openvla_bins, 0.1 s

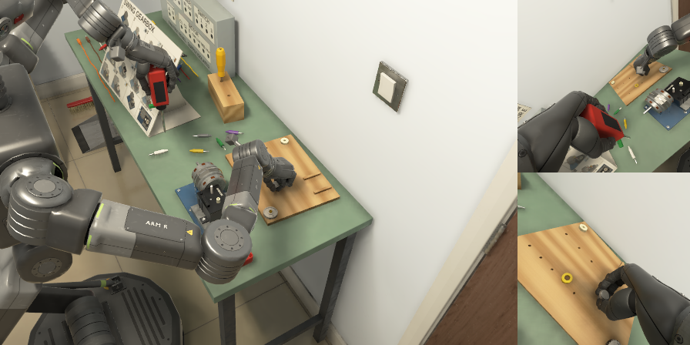R 46 40 1301, -2 69 72, 76 -45 46, 0, tips 15 40 123, 25 57 125, 5 52 124, -10 43 56, -22 42 51. L -255 -215 1176, -3 69 72, -94 24 -26, 36, tips 15 -20 124, 21 -70 125, 4 -71 125, -12 -68 122, -27 -67 109. Base. Camera 992, 3 -69 -72

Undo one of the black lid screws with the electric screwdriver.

128 128 128 128 128 128 0 127 123 130 129 132 129 128 130 128 128 128 128 128 128 128 128 128 128 128 128 128 55 128 128 128 128 128 128 128 128 128 128 128 128 128 128 128 128 128 128
